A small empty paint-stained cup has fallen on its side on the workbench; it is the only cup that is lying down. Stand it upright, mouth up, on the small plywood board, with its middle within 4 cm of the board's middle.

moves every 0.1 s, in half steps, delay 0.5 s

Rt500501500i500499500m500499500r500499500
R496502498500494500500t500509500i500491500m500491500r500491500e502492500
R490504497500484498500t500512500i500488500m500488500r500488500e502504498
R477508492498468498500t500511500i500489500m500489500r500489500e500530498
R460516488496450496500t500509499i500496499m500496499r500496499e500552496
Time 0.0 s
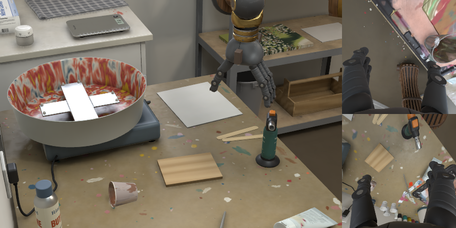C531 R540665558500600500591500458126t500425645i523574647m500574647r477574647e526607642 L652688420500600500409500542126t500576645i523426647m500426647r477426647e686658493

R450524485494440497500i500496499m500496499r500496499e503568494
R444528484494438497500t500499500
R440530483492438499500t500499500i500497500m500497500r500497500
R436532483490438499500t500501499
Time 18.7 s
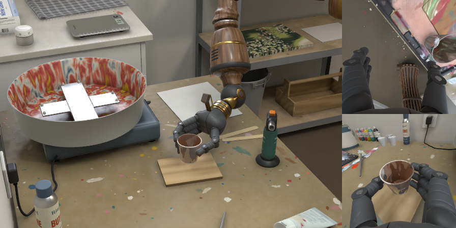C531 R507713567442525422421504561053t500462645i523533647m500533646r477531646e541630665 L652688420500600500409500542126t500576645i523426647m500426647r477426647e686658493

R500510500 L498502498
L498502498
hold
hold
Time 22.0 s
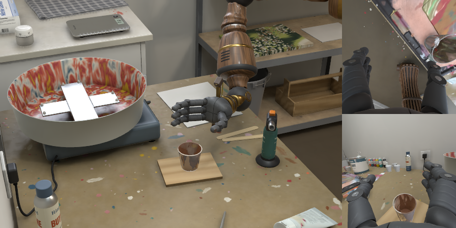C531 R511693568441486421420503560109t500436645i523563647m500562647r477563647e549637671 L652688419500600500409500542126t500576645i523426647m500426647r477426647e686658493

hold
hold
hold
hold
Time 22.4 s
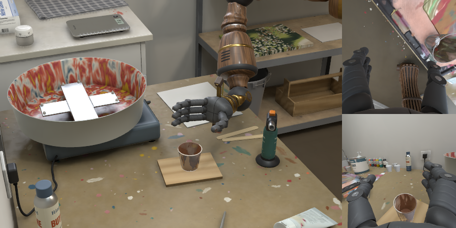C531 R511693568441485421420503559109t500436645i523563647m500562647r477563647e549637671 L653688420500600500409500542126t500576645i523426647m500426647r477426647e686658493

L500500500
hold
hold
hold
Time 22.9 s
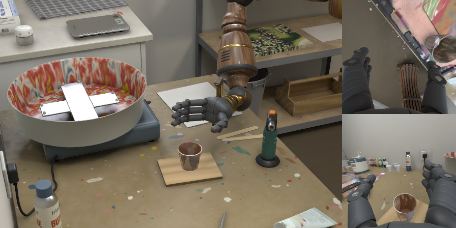C531 R511693568441486421420503559109t500436645i523563647m500562647r477563647e549637671 L653688420500600500409500542126t500576645i523426647m500426647r477426647e686658493

hold
hold
R502498502 L500498502
L500498500
R500500496 L502500498
hold
hold
hold
L500498502
hold
L498500500
hold
hold
hold
L502498502
R502498502
L500498502
R498500500 L498500500
L498502498
hold
hold
hold
hold
hold
hold
hold
R502498500 L504498502
hold
R500500500 L502498500
R500500496 L502500498
L502500500
hold
hold
hold
hold
L498500500
hold
hold
hold
L502498502
R500500502
L496500498
hold
R500498502
hold
hold
hold
hold
hold
R502498500
hold
hold
R500500496
hold
hold
hold
hold
hold
L496500500
hold
R500500502
hold
L504498504
R502498502 L502498502
R500500500 L498500500
R498500500 L496500498
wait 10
L504498502
L504500500
hold
L502500500
hold
hold
hold
hold
hold
hold
hold
L498496502
L496498500
L496500500
L498500500
hold
hold
hold
hold
hold
hold
hold
hold
hold
L504498502
L504500500
hold
L502500500
hold
hold
hold
hold
L498500500
hold
hold
L500496502
R500498502
R500500500
L498502500
hold
R500498502
hold
hold
R500500498
L502498500
hold
hold
hold
L500498502
L502500500
R500500498
hold
hold
L500498500
L500500500
hold
L498500500
done
